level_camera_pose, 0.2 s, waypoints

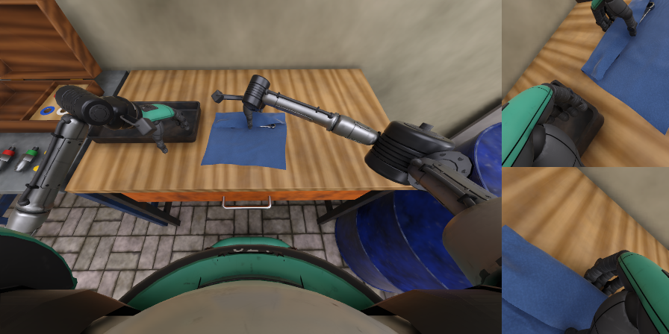R -3 469 467, 0 100 1, 0 -1 100, 52, tips 15 11 124, 21 78 125, 4 78 125, -12 76 122, -28 77 109. L -229 400 322, 1 100 0, -42 0 -91, 84, tips 15 3 124, 21 -96 125, 4 -96 125, -13 -97 122, -28 -97 106. Base. Head 0 54. Camera 1285, 0 88 48, 100 0 0
R499617367500600501500499600052t500500500i500500500m500500500r500500500l500500500 L443600331501600500458500409084t500500500i500500500m500500500r500500500l500500500 B500500500 E500500

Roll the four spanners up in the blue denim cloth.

R499617367500600501500499600034t501512499i500494499m500496499r500496500l500497500 Lm500499500
